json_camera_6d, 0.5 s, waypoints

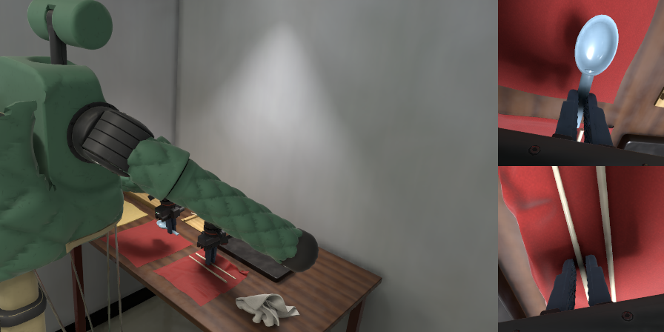R -150 367 1661, -9 93 35, -66 20 -72, 14. L -311 257 1723, 0 89 45, 66 -34 67, 9. Base. Camera 957, 9 -93 -35
{"right": {"position": [-0.150, 0.367, 1.661], "rotation": [0.744, 0.301, -0.597, -0.662, 0.205, -0.721], "gripper": 0.014}, "left": {"position": [-0.311, 0.257, 1.723], "rotation": [-0.750, -0.292, 0.594, 0.662, -0.337, 0.670], "gripper": 0.009}, "base": [0.000, 0.000, 0.000]}

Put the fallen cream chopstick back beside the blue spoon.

{"right": {"position": [-0.147, 0.346, 1.653], "rotation": [0.744, 0.300, -0.597, -0.662, 0.205, -0.721], "gripper": 0.014}, "left": {"position": [-0.305, 0.258, 1.720], "rotation": [-0.745, -0.283, 0.604, 0.667, -0.329, 0.669], "gripper": 0.006}, "base": [0.000, 0.000, 0.000]}
